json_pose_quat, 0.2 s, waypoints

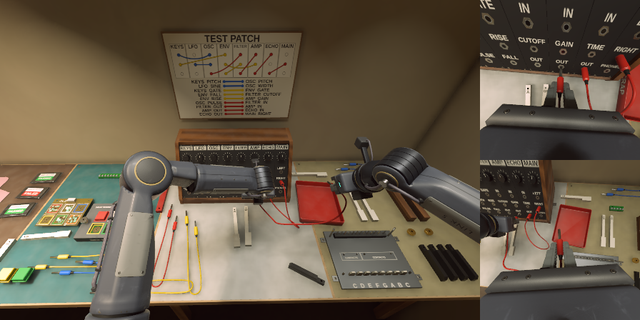R 474 -290 260, 53 10 -85, 19 -98 0, 12. L 580 -63 81, 44 1 -90, 2 -100 0, 12. Base. Head 0 42. Camera 57 -2 746, 74 0 -67, 0 -100 0
{"right": {"position": [0.474, -0.290, 0.260], "rotation": [0.026, -0.956, -0.092, -0.277], "gripper": 0.012}, "left": {"position": [0.580, -0.063, 0.081], "rotation": [0.002, -0.974, -0.008, -0.226], "gripper": 0.012}, "base": [0.000, 0.000, 0.000], "head": [-0.002, 0.733]}

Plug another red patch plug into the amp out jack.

{"right": {"gripper": 0.000}, "left": {"position": [0.589, -0.061, 0.075], "rotation": [0.001, -0.974, -0.008, -0.227], "gripper": 0.000}, "head": [-0.004, 0.733]}
